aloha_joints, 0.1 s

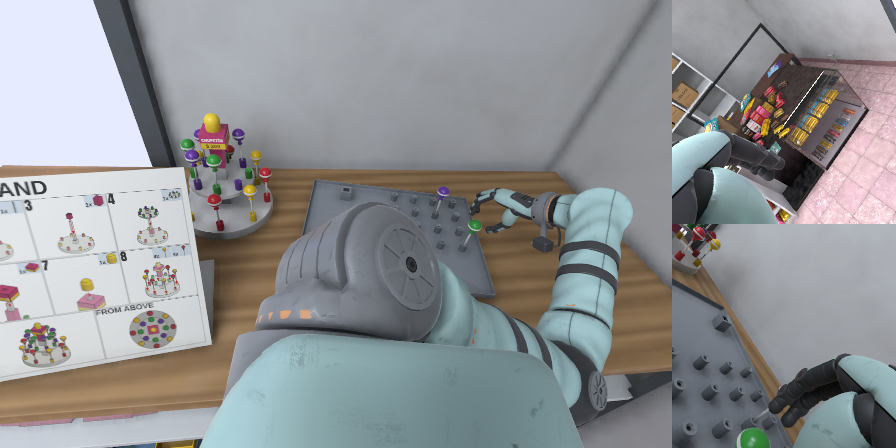R joints -50 5 103 82 125 -90 -34, -259 -619 114, 21 -27 -94, 57 -74 34, 34, tips 12 16 104, 20 62 106, 5 62 106. L joints 106 93 -55 112 135 -113 84, 414 293 456, 1 0 -100, -100 0 -1, 81, tips 13 10 103, 18 -89 104, 3 -90 105. Torso joints 281. Base. Head -85 44. Camera 41 -82 563, 1 -72 -69, -99 -9 8
[1.853, 1.626, -0.964, 1.958, 2.351, -1.978, 1.468, 1.00, 0.013, 0.010, 0.103, 0.018, -0.089, 0.104, 0.003, -0.090, 0.105, -0.881, 0.087, 1.804, 1.437, 2.182, -1.576, -0.588, 0.42, 0.012, 0.016, 0.104, 0.020, 0.062, 0.106, 0.005, 0.062, 0.106, 0.281, 0.000, 0.000, 0.000, -1.480, 0.760]

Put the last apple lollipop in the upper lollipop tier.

[1.853, 1.626, -0.964, 1.958, 2.351, -1.978, 1.469, 1.00, 0.013, 0.010, 0.103, 0.018, -0.089, 0.104, 0.003, -0.090, 0.105, -0.865, 0.093, 1.799, 1.421, 2.166, -1.566, -0.606, 0.42, 0.012, 0.016, 0.104, 0.020, 0.062, 0.105, 0.005, 0.063, 0.106, 0.281, 0.000, 0.000, 0.000, -1.480, 0.760]
